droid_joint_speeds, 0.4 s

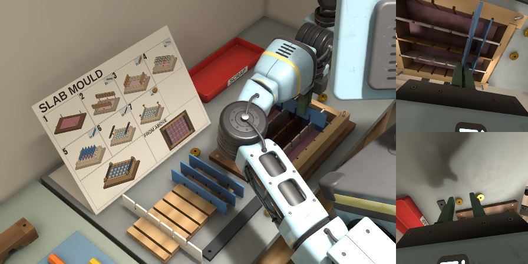R joints 135 46 -89 81 98 -101 -63, 587 -320 99, -1 1 -100, -99 -14 0, 36. L joints 137 -4 -85 77 -77 97 -89, 464 -101 110, 0 0 -100, 14 -99 0, 3. Torso joints 317. Base. Camera -92 717 971, 55 -46 -70, -66 -75 -2

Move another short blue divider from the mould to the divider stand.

[0.00, 0.00, 0.00, 0.00, 0.00, 0.00, 0.00, 0.67, 0.05, -0.01, 0.04, -0.05, 0.03, 0.05, -0.02, 1.00, 0.000, 0.000, 0.000, 0.000]
